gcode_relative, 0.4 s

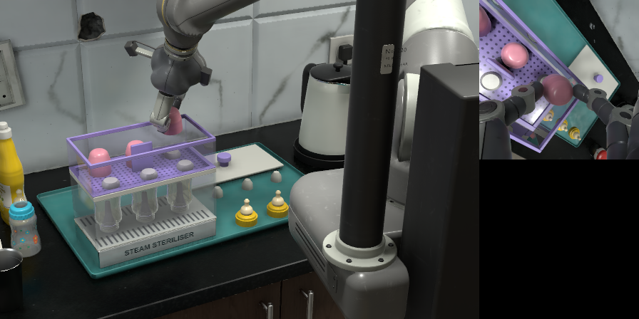R 626 257 259, 47 4 -88, 74 -56 37, 38, tips 0 -33 176, 30 114 166, 0 28 178, -30 110 167. Base. Camera -810 524 874, 86 -25 -44, -27 -96 1

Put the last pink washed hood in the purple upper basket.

G91 G1 X0.6 Y-0.6 Z-38.4 A0.3 B0.1 C0.0 S23.2
